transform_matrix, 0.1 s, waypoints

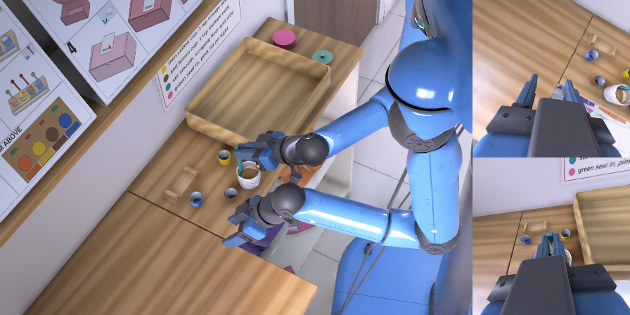R 491 -9 140, 85 -22 -47, -25 -97 0, 11. L 470 215 118, 65 0 -76, 0 -100 0, 54. Base. Camera 139 1037 1554, 20 -57 -79, -97 -21 -10
right matrix: 0.460 -0.249 0.852 0.491 -0.115 -0.969 -0.221 -0.009 0.881 0.004 -0.474 0.140; gripper: 0.011
left matrix: 0.763 -0.001 0.647 0.470 0.000 -1.000 -0.002 0.215 0.647 0.002 -0.763 0.118; gripper: 0.054
base: 0.000 0.000 0.000

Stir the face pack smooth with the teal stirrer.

right matrix: 0.456 -0.248 0.855 0.486 -0.116 -0.969 -0.219 -0.031 0.883 0.001 -0.470 0.140; gripper: 0.000
left matrix: 0.763 -0.001 0.647 0.470 0.000 -1.000 -0.002 0.215 0.647 0.001 -0.763 0.118
base: 0.000 0.000 -0.001
